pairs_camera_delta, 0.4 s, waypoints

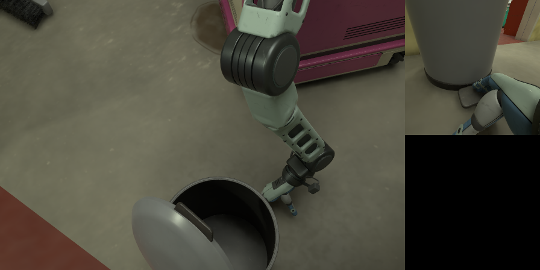R 206 222 1177, 13 85 51, -99 12 6, 81, tips 13 -10 103, 18 89 104, 5 90 105, -5 94 101, -24 88 86. Camera 1212, -9 -41 -91

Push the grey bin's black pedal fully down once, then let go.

position x=+1 y=-4 z=-6 rotation rx=+0.1 ry=+1.9 rz=-0.8 thumb thumb_x=+0 thumb_y=+0 thumb_z=+0 middle middle_x=-4 middle_y=-2 middle_z=+1 ring ring_x=-12 ring_y=-12 ring_z=+4
